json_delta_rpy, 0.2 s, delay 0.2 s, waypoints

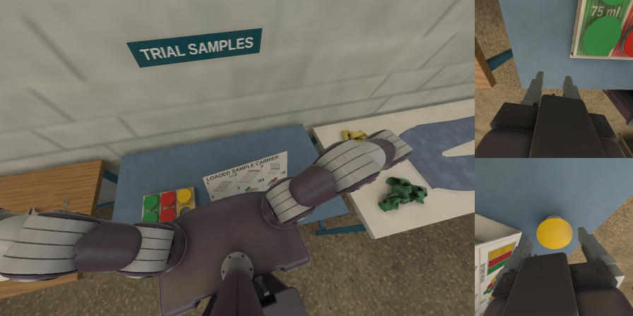R 92 -433 76, -1 0 -100, -78 -63 1, 94. L 185 487 126, 0 0 -100, -26 -97 0, 42. Base. Camera 3 -20 926, 46 -14 -88, -30 -95 0

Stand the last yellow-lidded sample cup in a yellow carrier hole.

{"right": {"position": {"x": 0.0, "y": 0.0, "z": -24.0}, "rotation": {"roll": -0.2, "pitch": -0.2, "yaw": 0.0}}, "left": {"position": {"x": -0.8, "y": 0.1, "z": 0.0}, "rotation": {"roll": -0.1, "pitch": 0.0, "yaw": 0.0}}, "base": {"forward": -0.1, "left": -0.1, "turn_left": 0.0}}
